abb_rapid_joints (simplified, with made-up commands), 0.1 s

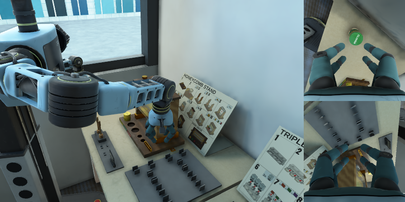R joints 96 52 -110 100 -83 66 52, 485 -198 221, 2 18 -98, -99 11 0, 27, tips 18 -22 131, 19 22 131, -19 22 131, -19 -22 132. L joints -53 2 55 128 -135 83 12, 122 482 101, 15 5 -99, 63 77 13, 42, tips 18 29 131, 19 -29 131, -19 -29 131, -19 29 131. Torso joints 802. Base. Camera 360 -822 717, 13 87 -48, 99 -15 0
T_ROB_R: MoveAbsJ [95.7,51.7,-109.6,100.3,-82.9,66.2,52.1], v10, fine, tool0;
T_ROB_R: g_MoveTo 27.5;
T_ROB_R: Set_thumb [18.5,-21.8,131.2];
T_ROB_R: Set_index [18.6,21.9,130.9];
T_ROB_R: Set_middle [-18.6,22.1,131.0];
T_ROB_R: Set_ring [-18.6,-22.1,131.5];
T_ROB_L: MoveAbsJ [-53.3,1.6,54.9,128.4,-134.9,82.5,11.6], v10, fine, tool0;
T_ROB_L: g_MoveTo 42.5;
T_ROB_L: Set_thumb [18.4,29.3,131.0];
T_ROB_L: Set_index [18.6,-29.4,131.3];
T_ROB_L: Set_middle [-18.6,-29.4,131.2];
T_ROB_L: Set_ring [-18.6,29.2,131.3];
Set_torso [801.6];
Set_base [0.0,0.0,0.0];

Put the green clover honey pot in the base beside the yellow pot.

T_ROB_R: MoveAbsJ [95.7,51.7,-109.6,100.2,-82.9,66.2,52.1], v10, fine, tool0;
T_ROB_R: Set_thumb [18.5,-21.9,131.2];
T_ROB_R: Set_index [18.6,22.0,130.8];
T_ROB_R: Set_middle [-18.6,21.6,130.9];
T_ROB_R: Set_ring [-18.6,-22.2,131.5];
T_ROB_L: MoveAbsJ [-52.4,1.5,55.7,125.0,-135.9,81.0,12.1], v150, fine, tool0;
T_ROB_L: g_MoveTo 42.8;
T_ROB_L: Set_thumb [18.2,29.4,131.1];
T_ROB_L: Set_index [18.6,-29.7,131.3];
T_ROB_L: Set_middle [-18.6,-30.1,131.2];
T_ROB_L: Set_ring [-18.6,29.5,131.6];
Set_base [-0.1,-0.1,0.0];
